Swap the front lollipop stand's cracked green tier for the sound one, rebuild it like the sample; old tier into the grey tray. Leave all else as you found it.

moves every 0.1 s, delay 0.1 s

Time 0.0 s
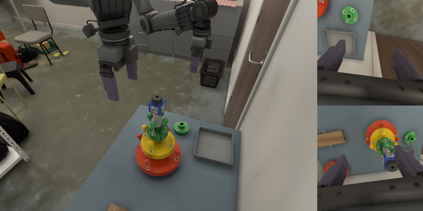C543 R473577353500600500537500593094e413463342 L538598422500600500537500593094e488574490

hold
L502499500500501499500
L507497501500504495500
L515494501499509489500
L523489501499515483500
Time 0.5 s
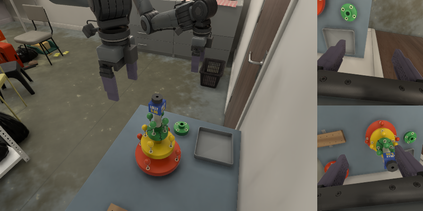C543 R473577353500600500537500593094e413463342 L540597422506600500541498591094e489574491

L528484499500521477500
L528479497502528472500
L523475493504535468500
L516470485509544465500
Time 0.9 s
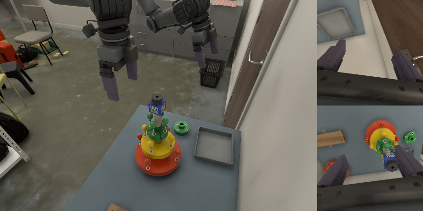C543 R473577353500600500537500593094e413463342 L553588420546588490570471565094e498574504

L505468477517554462500
L492473475524559461500
L480489482529559464500
L472507493532556469500
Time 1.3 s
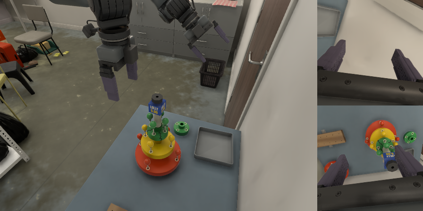C543 R473577353500600500537500593094e413463342 L551578411570563466565425493094e511567515

L469521505532550474500
L471529516530543480500
L477530523527535486500
L482527523521526491500e508486520
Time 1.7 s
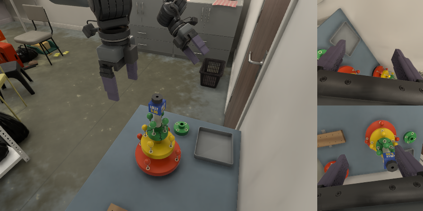C543 R473577353500600500537500593094e413463342 L539587416560560447506431428094e524554530

L488519518514517494500e507488513
L495510510508509497500e503494506
hold
hold
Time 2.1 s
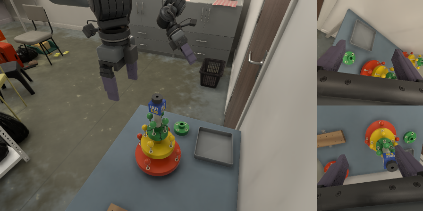C543 R473577353500600500537500593094e413463342 L534594422552566446483446418094e526549536

L501500500
hold
L500500500
L498499497500502500500
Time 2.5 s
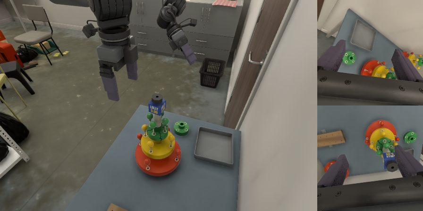C543 R473577353500600500537500593094e414463342 L534594422552566446484446418094e526549536

L495496492501506499500
L491494486502511498500e506490490
L486492480503516497500e509484486
L481490477504520496500e511480484
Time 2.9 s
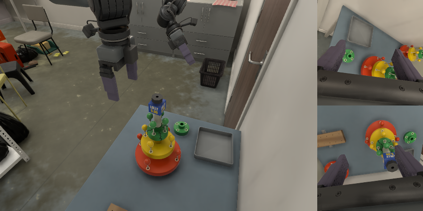C543 R473577353500600500537500593094e413463342 L531592418547566442473448419094e528547534

L477489477506524495500e511475481
L474490478508528494500e512470479
L472491480509531492500e511465477
L471493486511533491500e510460476
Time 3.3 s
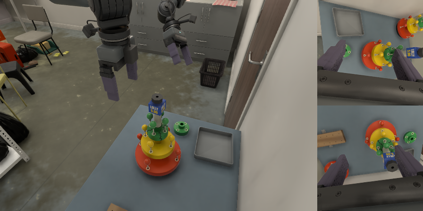C543 R473577353500600500537500593094e414463342 L519587406526570433434462435094e534532523

L472495493513533491500e508457476
L476497501515533491500e505453476
L481498509517533491500e502450477
L487498516518531491500e498450477
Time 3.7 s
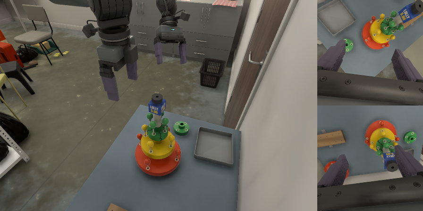C543 R473577353500600500537500593094e413463342 L509586406506580441408482466094e536517515

L493497522519528492500e494450479
L499496526519526493500e491451482
L504494528519523493500e488454483
L508491529519519494500e486458484
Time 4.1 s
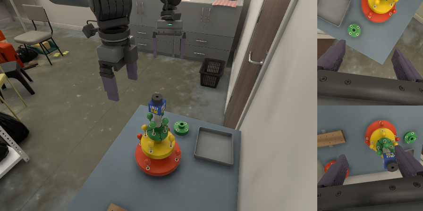C543 R473577353500600500537500593094e413463342 L507585416497594465400499505094e534495506

L510489528517515496500e485462487
L510488526515512497500e485467490
L510488523513509497500e486473491
L508489518511506498500e488479493
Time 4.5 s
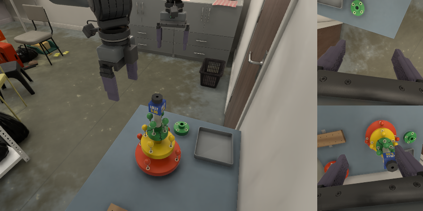C543 R473577353500600500537500593094e413463342 L512580428498599490404501527094e527479501

L506492513508504498500e491485495
L504495508505503499500e494491496
hold
hold
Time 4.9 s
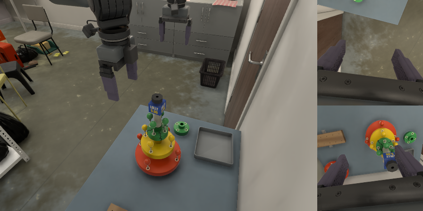C543 R473577353500600500537500593094e413463342 L514576433500600500405500533094e523471498

hold
L500500500
hold
B502499495
B507496484
B514493470
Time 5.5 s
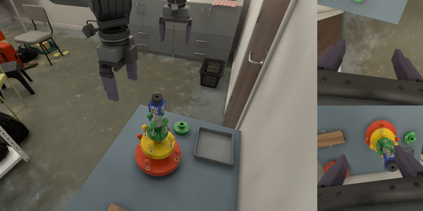C543 R472577352500600500538500593094e412463342 L514577431500600500406500534094e525471495

B520490456
B525487445
B528485437
B530484431
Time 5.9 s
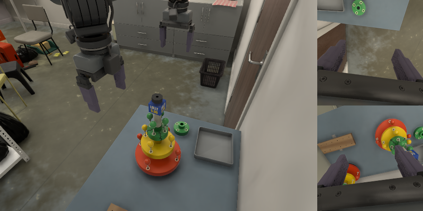C543 R463577340500600500549500587094e402463337 L514576414500600500410500545094e531471477

B532483428
B532483429
B530483433
B526485439
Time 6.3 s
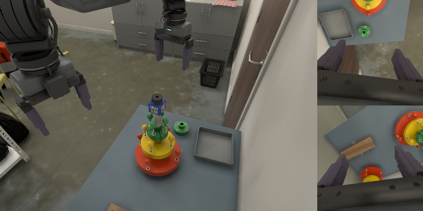C543 R439577319500600500568500573094e377463331 L507576379500600500424500565094e539471432

B523488448
B518491459
B512494473
B505497487
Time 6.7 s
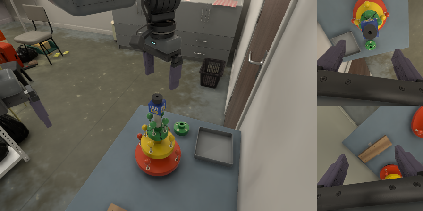C543 R424577311500600500578500563094e366463331 L499576360500600500434500575094e539471413

hold
hold
hold
hold
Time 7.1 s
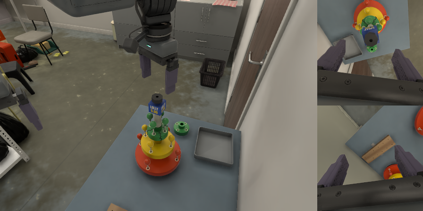C543 R421577310500600500579500561094e364463331 L497576358500600500435500576094e538471409

hold
L499509500500499500460
L499518500500497500460
L499523501500496500460
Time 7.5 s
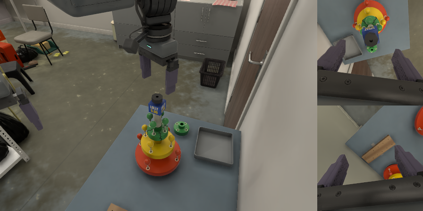C543 R421577310500600500579500561094e364463331 L497578358500600500435500576094e538472409

L499524501500497500500
L499522500
L499519500499499500467
L499514500
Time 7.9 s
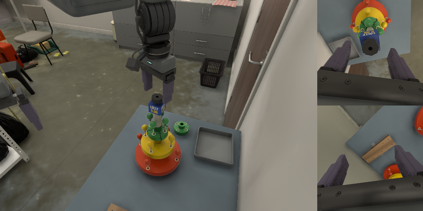C543 R421577310500600500579500561094e364463331 L496588358500600501432500573067e538479405

L500510500500500500500
L501506500
hold
L500500500
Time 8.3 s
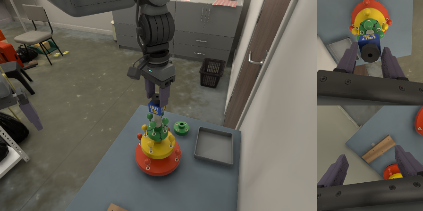C543 R421577310500600500579500561094e364463331 L496593358500600500431500573048e538482404

hold
L500500500500500500478
L500500500
hold
hold
